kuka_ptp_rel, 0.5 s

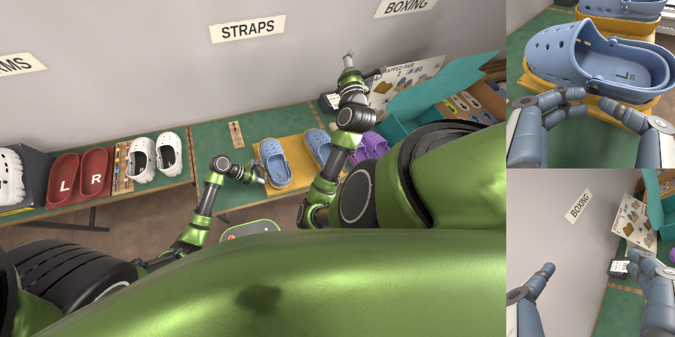R joints 32 0 139 25 -42 112, 524 -501 1220, 66 -70 -26, -69 -43 -58, 105, tips 0 -62 145, 12 60 147, -12 60 147. L joints -30 -4 104 58 -93 34, 385 -142 879, 29 -72 -63, -95 -31 -8, 14, tips 0 18 130, 12 -15 131, -12 -11 130. Torso joints 638. Base. Camera 89 -16 1620, 39 -10 -92, -25 -97 0

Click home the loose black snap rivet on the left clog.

R: GRIP(105.2)
L: PTP_REL {A1 -3.40, A2 1.73, A3 2.25, A4 -7.15, A5 -3.06, A6 8.00}
L: GRIP(0.0)
L: SET_thumb({thumb_x 0.0, thumb_y -8.1, thumb_z -0.1})
L: SET_index({index_x 0.0, index_y 7.0, index_z 0.3})
L: SET_middle({middle_x 0.0, middle_y 4.1, middle_z 0.3})
